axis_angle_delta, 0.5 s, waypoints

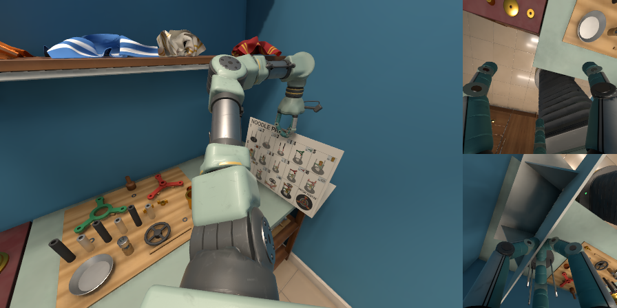R -126 -711 291, 0 0 -100, 71 71 0, 1, tips 0 -9 145, 6 5 143, -5 5 144. L 452 -29 273, 0 0 -100, 0 -100 0, 142, tips 0 82 147, 71 -41 147, -71 -41 147. Base. Head -84 32. Camera 33 -93 572, 9 -84 -53, -99 -10 0

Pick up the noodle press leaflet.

right position: -3.0 -3.0 -1.1; rotation: -0.72 0.65 0.25 0.1; gripper: 0.0; thumb: 0.0 -0.1 0.0; index: 0.1 0.0 0.0; middle: -0.1 0.0 0.0
left position: -0.1 0.1 0.0; rotation: -0.67 -0.73 -0.15 0.1
base: 0.0 0.0 0.0
